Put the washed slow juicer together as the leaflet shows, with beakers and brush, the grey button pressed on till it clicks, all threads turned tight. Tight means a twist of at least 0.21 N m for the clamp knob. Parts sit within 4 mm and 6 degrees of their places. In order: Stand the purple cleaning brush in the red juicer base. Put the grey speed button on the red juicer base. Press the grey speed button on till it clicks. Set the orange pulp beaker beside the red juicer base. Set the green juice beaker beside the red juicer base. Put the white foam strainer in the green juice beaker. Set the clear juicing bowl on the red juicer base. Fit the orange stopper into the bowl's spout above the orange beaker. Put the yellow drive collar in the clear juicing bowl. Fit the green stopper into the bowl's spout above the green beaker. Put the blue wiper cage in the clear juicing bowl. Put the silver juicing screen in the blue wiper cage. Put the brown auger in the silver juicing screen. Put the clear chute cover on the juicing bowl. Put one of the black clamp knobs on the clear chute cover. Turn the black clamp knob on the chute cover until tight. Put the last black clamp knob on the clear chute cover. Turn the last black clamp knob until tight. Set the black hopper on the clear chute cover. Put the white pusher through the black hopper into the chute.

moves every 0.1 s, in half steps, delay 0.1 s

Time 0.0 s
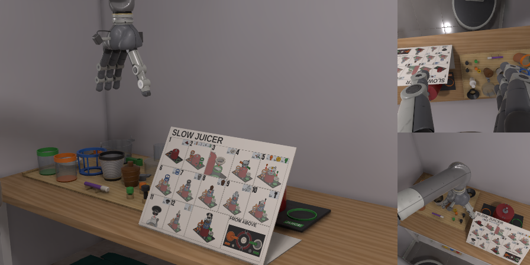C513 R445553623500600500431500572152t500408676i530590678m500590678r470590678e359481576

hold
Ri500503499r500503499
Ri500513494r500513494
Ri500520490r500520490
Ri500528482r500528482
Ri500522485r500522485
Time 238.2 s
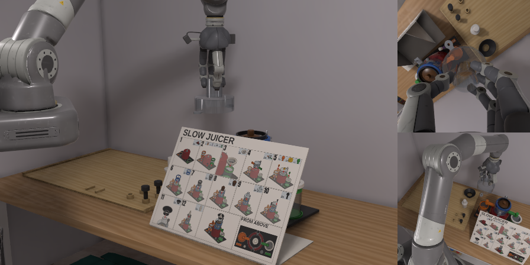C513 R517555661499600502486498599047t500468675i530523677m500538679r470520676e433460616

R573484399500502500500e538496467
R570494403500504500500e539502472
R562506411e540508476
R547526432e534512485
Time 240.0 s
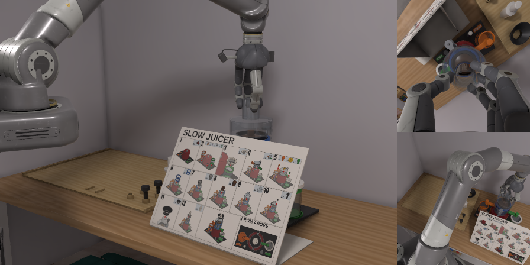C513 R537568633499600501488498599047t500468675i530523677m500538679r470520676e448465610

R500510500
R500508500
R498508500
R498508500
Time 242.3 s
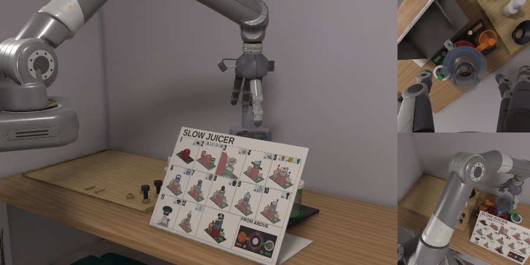C513 R537575634499600502489498599152t500411678i530623659m500589679r470617664e450467611

R498498500t500500498i500502498m500497499
R490494498t500510499m500489499
R477490495e479484502
R456482495500498500500t500510499m500489499e462468498
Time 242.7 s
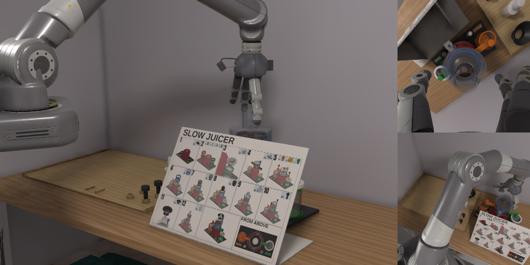C513 R535574633499600502489498599139t500417677i530622659m500580678r470620661e447465611

R435474496t500508499m500489500e447454489
R414472502500496500500t500508500m500488500e432446483
R397476513498494500500t500507500m500488500
R390488527498492500500t500507500m500488500
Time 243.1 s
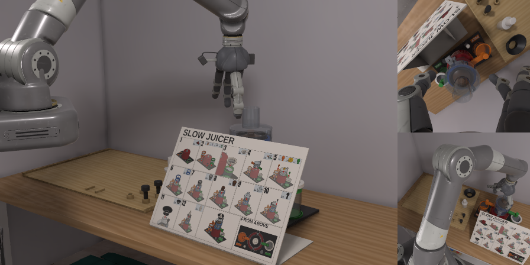C513 R517568634500600503486497599117t500426676i530622659m500566678r470620661e433454607

R387500539498490500500t500507499m500488500
R386504545498490500500t500508499m500488500
R386504545498492500500t500508500m500488500
R386506543498492498500t500509500m500488500e439478489
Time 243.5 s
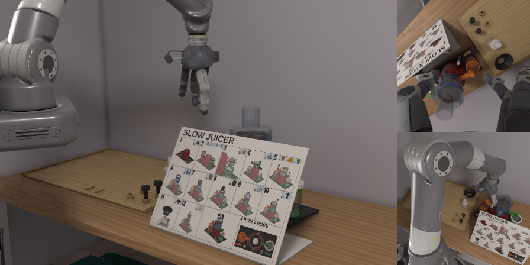C513 R492569643501600502479499598095t500434676i530622659m500552678r470620661e418446603

R389512541500490498500t500509500m500488500e443482490
R392528534500488500500t500510500m500488500
R399546521500488500500t500510500m500488500
R413570504498488498500t500510500m500495500
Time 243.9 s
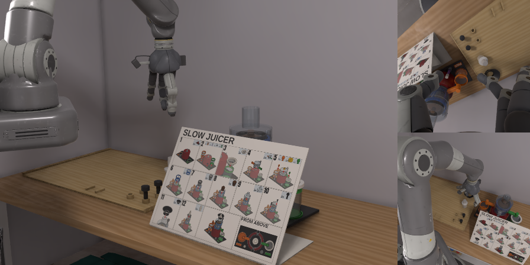C513 R468575650503600502471499596071t500444676i530622659m500538678r470620661e407443601

R429588489500488498500t500511500m500495500
R450598477500490498500t500512500m500496500
R467602470500490498500t500512500e517530547
R479602473500492500500t500512500
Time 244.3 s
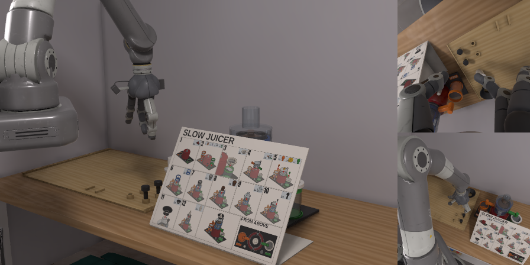C513 R456596646505600501463501593053t500456676i530622659m500533678r470620661e408447609

R486598479500494500500t500502499m500495499r500504496
R496590483t500509498i500499500m500484496r500501499
R499582485t500502500i500503497m500498500r500505496
R500564490t500510499i500501499m500491498r500503498
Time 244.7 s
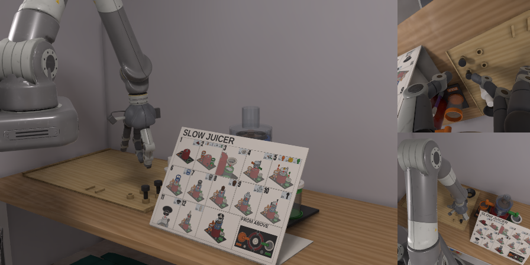C513 R454617642505600501460501592035t500464675i530619662m500523676r470619662e418457620

R499546496t500501501m500509502r500505496
R500534498i500503497r500504496
R500528498t500498501i500505496
R502516500
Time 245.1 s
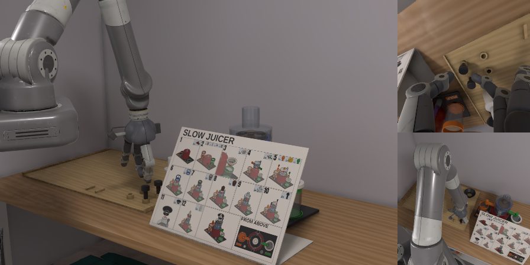C513 R454625642505600501460501592041t500466676i530619662m500530678r470622659e425463623

R500506500r500504496
Ri500504496r500503497
hold
Ri500503497
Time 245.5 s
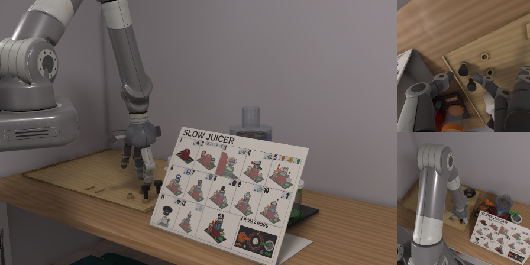C513 R454626642505600501460501592042t500466676i530622660m500531678r470621660e426463623

Ri500503497
R500500500r500503497
hold
R500502500
R500508500i500503497r500503497
R502514500
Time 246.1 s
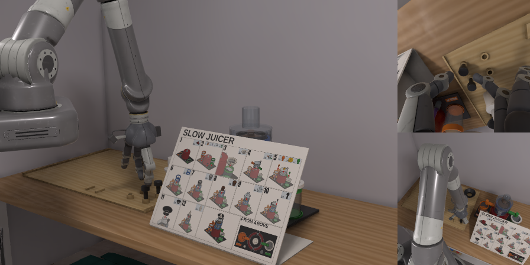C513 R454627642505600501460501592042t500466676i530621661m500531678r470619662e427464624

R502524500r500503497
R500530500i500503497r500506494
R500526498
R500516498i500503497
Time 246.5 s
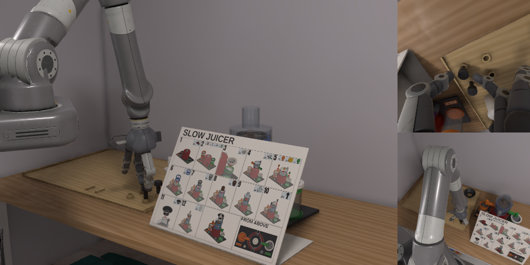C513 R455633642505600501460501592042t500466676i530619662m500531678r470618663e431468626

R500508500i500503497
Ri500503497
Ri500503497
hold
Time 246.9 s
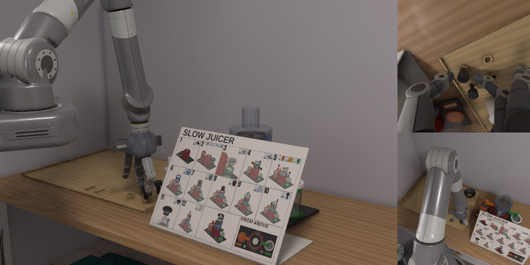C513 R455634642505600501460501592042t500466676i530616665m500531678r470619662e432469626

Rt500505500i500509493m500496500
Rt500512500m500489500
Rt500512500m500488500
Rt500512500m500488500
Rt500504499i500502498m500495499r500505495
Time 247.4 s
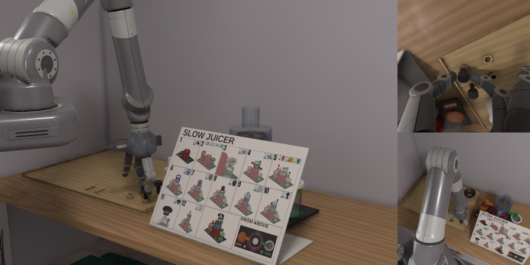C513 R455634642505600501460501592024t500475676i530623659m500522678r470619662e432469626

Rt500508497i500498502m500488495r500502498
Rt500512495i500494505m500479491r500498501
Rt500513494i500491507m500479491r500495504
Rt500515494i500491507m500478491r500495504
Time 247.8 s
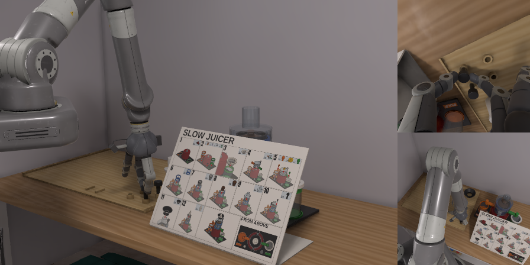C513 R455634642505600501460501592021t500477676i530618663m500521678r470615665e432469626

Ri500494505r500497502
Rt500514495i500497502r500497502
hold
Ri500498501r500497502
R500498500i500497502r500497502
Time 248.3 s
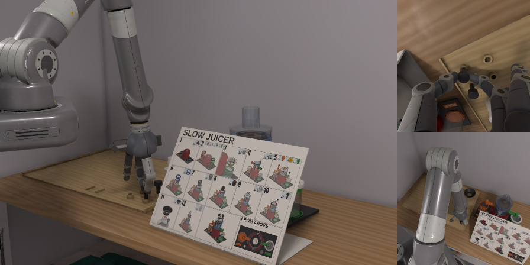C513 R455634642505600501460501592021t500477675i530608670m500521678r470608670e432469626

R500488500
R500474500i500496502
R500454500i500499501
R500434498500498500500e450454477
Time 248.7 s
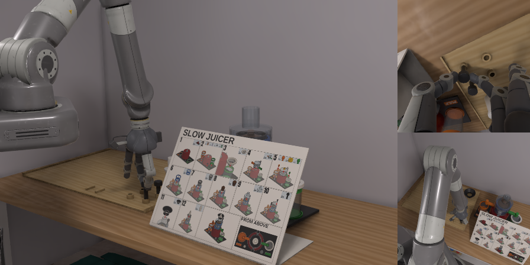C513 R455628642505600502460500592021t500477675i530605672m500521678r470606671e428464624

R512414503500494500500i500499501
R525400509500490500500i500502499
R544394514500486500500
R560394517500482500500
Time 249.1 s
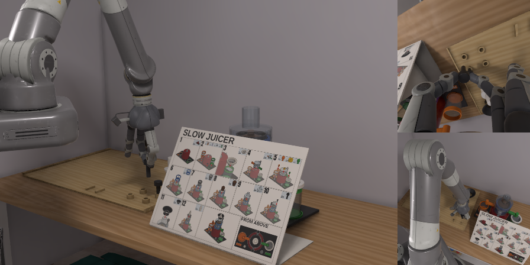C513 R460607644505600503454500589021t500477675i530606672m500521678r470606671e417452613

R574402518500480500500
R584410516500480500500e505482466
R594418510500480500500
R598422501500478500500
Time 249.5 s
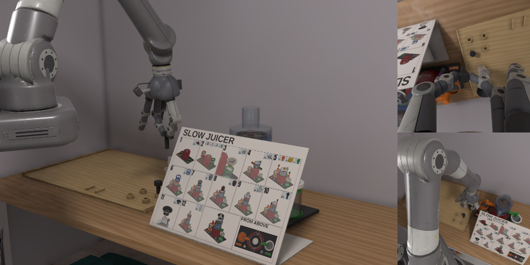C513 R477586647504600504440499580021t500477675i530606672m500521678r470606671e418446604

R601428487500478500500
R604434475500480500500
R601440460500480500500
R597446447500480500500
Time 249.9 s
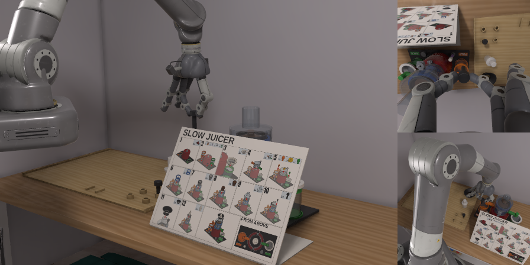C513 R500571642503600505428498569021t500477675i530606672m500521678r470606671e427446599

R590456435500480500500e535504479
R581466427502482500500e533506480
R567484428500486500500
R551502435500492498500
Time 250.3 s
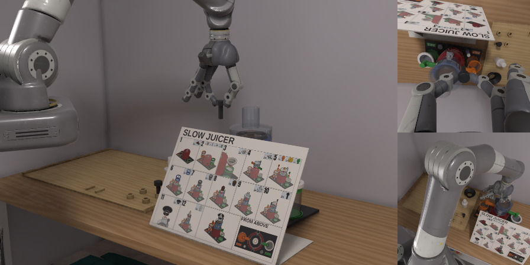C513 R517564627501600506419497559021t500477675i530606672m500521678r470606671e435448594

R532520456500496498500
R518530475
R508532491
R502528498
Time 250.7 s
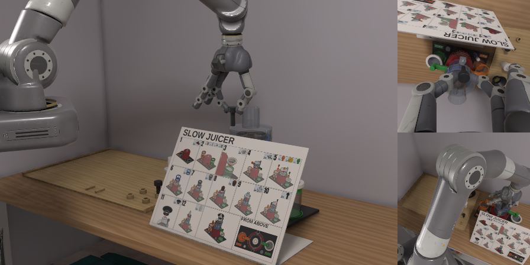C513 R523570620502600506418498557021t500477675i530606672m500521678r470606671e440450593

R498516498
R498506498
hold
hold
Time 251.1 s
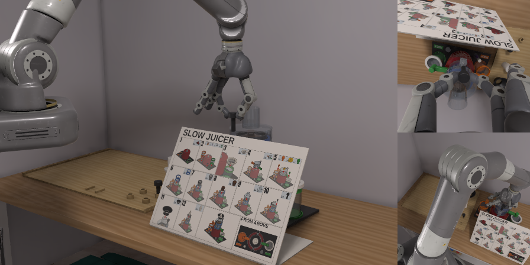C513 R522572620502600506418498557021t500477675i530606672m500521678r470606671e440450593

hold
R500502500
R498506498498500502500
R498508498497500503500
R500508500
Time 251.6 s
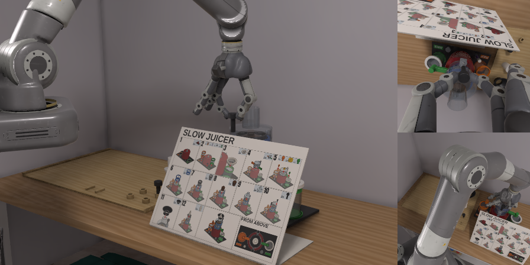C513 R522573619501600505418498557021t500477675i530606672m500521678r470606671e441451594

R502510500
R500510500
R500510500
R500510500
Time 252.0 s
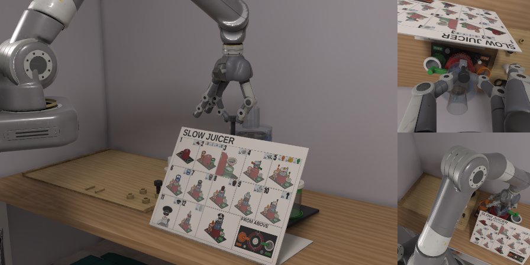C513 R522575620500600505418497557021t500477675i530606672m500521678r470606671e442452595

R500510500
R500510500
R500510498
R500510500
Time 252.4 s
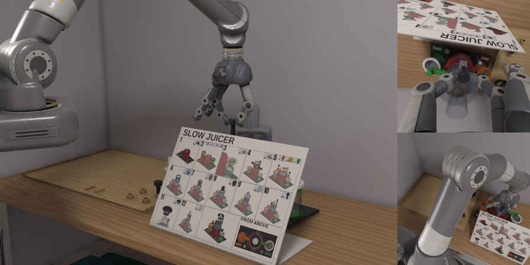C513 R522577620500600505418498557021t500477675i530606672m500521678r470606671e443453595

R498510500
R498510500
R500510500
R500510500
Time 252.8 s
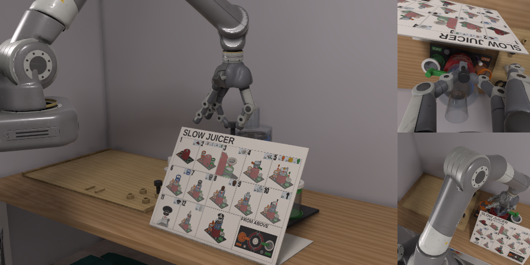C513 R522580620500600505418498557021t500477675i530606672m500521678r470606671e444454596

R500508500m500477491
hold
hold
hold
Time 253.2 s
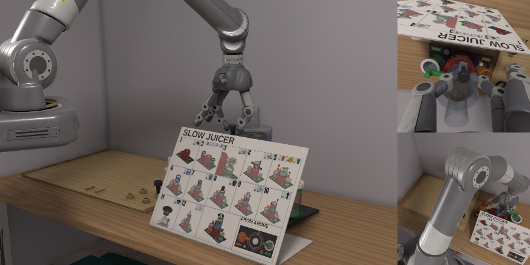C513 R522581620500600505418498557021t500477675i530606672m500521678r470606671e445454596

R498500500500522500500
R498500500502544502500e492504519
R500500500501552504500
R500500500499554504500t500513496m500478491
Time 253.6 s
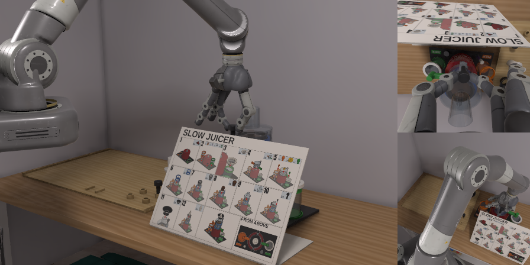C513 R522581620500600505436496577020t500477675i530606672m500521678r470606671e444455599

R500500500500554502500
R498500500500548502500
R500500500500528502500
R500500500500510500500
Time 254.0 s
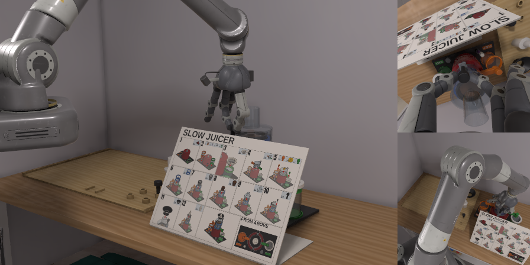C513 R522581620501600505464496593021t500477676i530606672m500521678r470606671e442456602

hold
hold
hold
hold
R498500500500494498500t500507498i500501499m500489496
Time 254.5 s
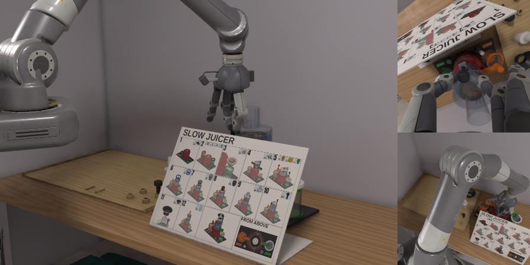C513 R522581620501600505466496594021t500477676i530606672m500521678r470606671e442455602

R498498500501488496500t500501500i500501500m500499500
R498494500499480496500t500498500m500501500
R500490500498472498500t500497500i500501499m500502500
R500492500498452498500t500496499m500503499
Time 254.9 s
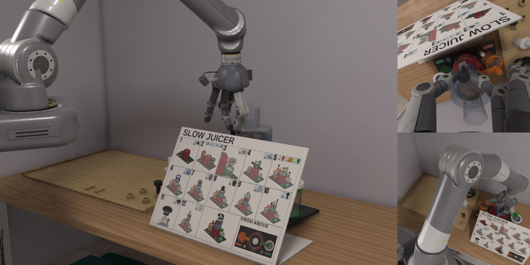C513 R522580620503600504452498588025t500474676i530606672m500523678r470606671e441454600

R500496498498434498500e506494483
R500500498498428498500t500498500
R502500500498432498500i500509494m500502500r500509494
R502498500498458498500i500514490r500510493
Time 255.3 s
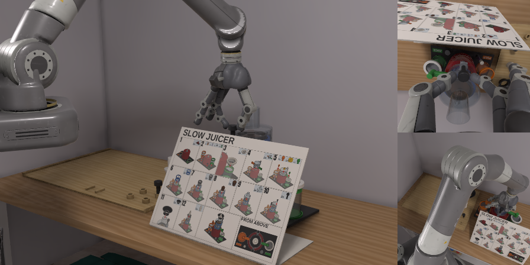C513 R522580620502600504415500552030t500472676i530607671m500526677r470608670e443453596

R500498500500486498500
Ri500510492r500506496
Ri500507494r500505496
Rt500504500i500506495m500497501r500509492
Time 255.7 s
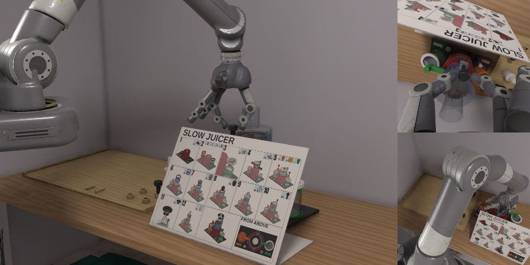C513 R522580620503600505412500547031t500472676i530622659m500526678r470618663e443452595

Rt500505500m500496501
R498500500500502500500t500505500
R498500500500506500500t500505500m500494500
R500500500500510502500t500503499m500494498r500503497
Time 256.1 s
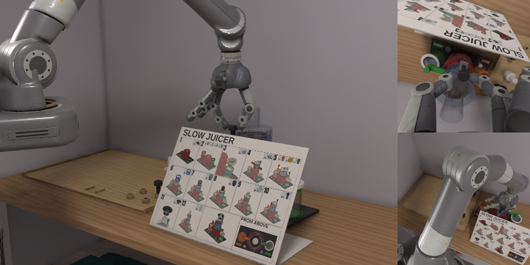C513 R522580620503600505413500549024t500475676i530624658m500523679r470621660e443452595

R500502500502524502500t500508497i500497503m500487495r500499500
R500502500502542502500t500512495i500493506m500481492r500496503
R500500500502568502500t500512495i500490508m500481492r500494505e488506526
R500500500501592504500t500513495i500491507m500480492r500495504
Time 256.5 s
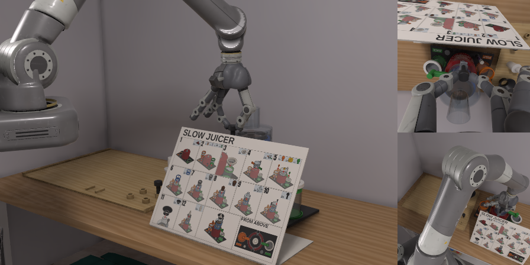C513 R522580620503600505433498574020t500477675i530618663m500521678r470614666e442453598

R498498500503602505500t500513496i500492506r500496503
R500498500503596505500i500492505r500496502e485510534
R500498500502560502500i500492505r500497502
hold
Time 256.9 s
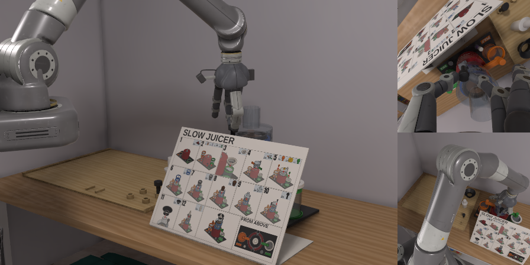C513 R522580620503600505492496600020t500477675i530608670m500521678r470608670e439455605

R500500500500502500500i500493504r500495503
Ri500494503r500496502
hold
Rt500509497m500484494r500499501
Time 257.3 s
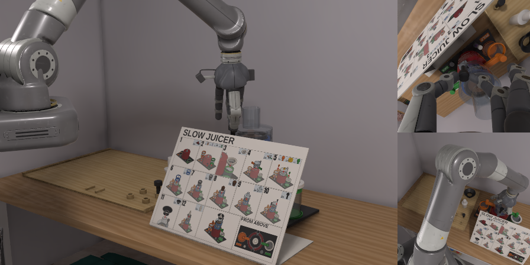C513 R522580620503600504493496600020t500478675i530601674m500521678r470605672e439456605

R500498500500494500500t500503499i500501499m500495498r500501500
R498500500500484500500t500499500i500503499m500501500r500501500
R500500500500456498500t500498500m500502500
R500500500499428496500t500497500m500503500
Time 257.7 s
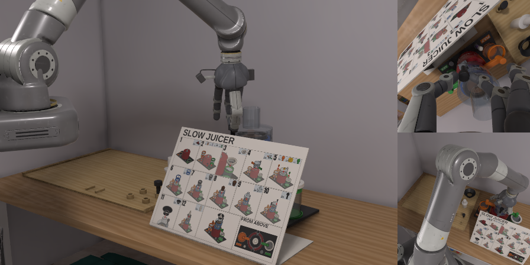C513 R522580620503600505476496597024t500476676i530603673m500523678r470606671e440455603

R500500500499418496500t500497500m500503500r500500499
R500500500497416497500t500497500r500501499e511494476
R500500500497416495500r500503498
R500500500499422496500i500508495m500501500
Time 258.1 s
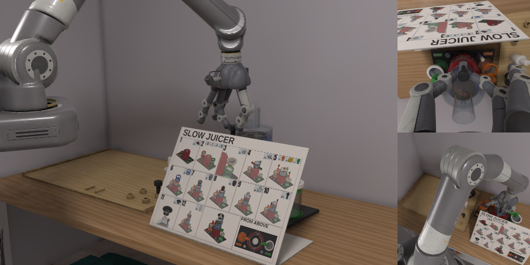C513 R522580620503600504423499563030t500473676i530603673m500526678r470603673e442453597

R500498498498452498500t500499500i500512492r500512492
R500498498500484500500t500499500i500516488r500517487
R500500502i500511492
Ri500510492
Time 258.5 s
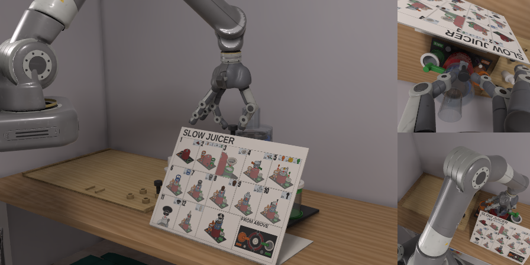C513 R522580620503600505411500545031t500472676i530618663m500526678r470617664e444452594

Ri500506495r500508493
Rr500505496
Rt500505500i500502498m500495500r500506495
R500500500500502500500
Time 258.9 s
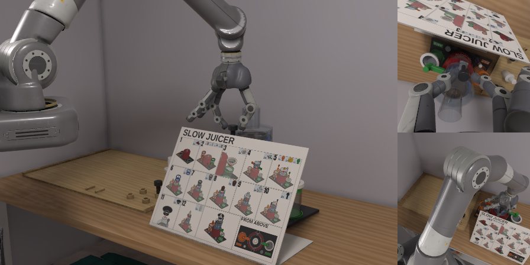C513 R522580620503600505411500545030t500472676i530623659m500526678r470623659e444452594

R500500500500504500500m500495500
R498500500500506500500t500505500m500496500
R498500500500516500500t500504498i500501499m500492497r500500499
R500500500500532502500t500509497i500497502m500485494r500496503e494504517
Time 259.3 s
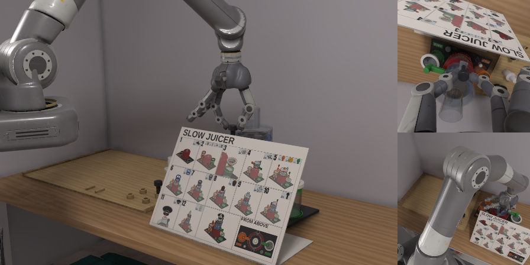C513 R522580620503600505414500551023t500475676i530622659m500522678r470623658e443452595

R500500500501554504500t500513495i500493505m500480491r500493506
R500500500503582505500i500492506m500481492r500493506
R498500500503602503500t500513495i500494504m500480492r500494504e483508533
R498498500503606505500i500498502r500494504
